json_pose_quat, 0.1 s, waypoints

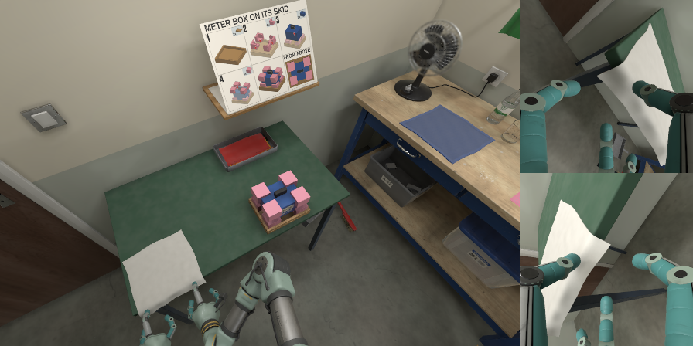R 484 -90 -21, 85 1 -53, -53 -1 -85, 74, tips 0 -45 147, 39 23 147, -39 23 147. L 481 86 -21, 85 1 -53, 53 1 85, 75, tips 0 45 146, 39 -23 146, -39 -23 147. Base. Camera 216 -201 993, 51 -29 -81, -50 -87 0
{"right": {"position": [0.484, -0.090, -0.021], "rotation": [0.345, -0.620, 0.615, -0.343], "gripper": 0.074, "thumb": [0.000, -0.045, 0.147], "index": [0.039, 0.023, 0.147], "middle": [-0.039, 0.023, 0.147]}, "left": {"position": [0.481, 0.086, -0.021], "rotation": [0.342, 0.614, 0.622, 0.344], "gripper": 0.075, "thumb": [0.000, 0.045, 0.146], "index": [0.039, -0.023, 0.146], "middle": [-0.039, -0.023, 0.147]}, "base": [0.000, 0.000, 0.000]}

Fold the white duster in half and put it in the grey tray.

{"right": {"position": [0.487, -0.090, -0.022], "rotation": [0.352, -0.616, 0.610, -0.352]}, "left": {"position": [0.485, 0.085, -0.023], "rotation": [0.348, 0.611, 0.617, 0.354], "gripper": 0.074, "index": [0.040, -0.023, 0.146], "middle": [-0.040, -0.022, 0.146]}}
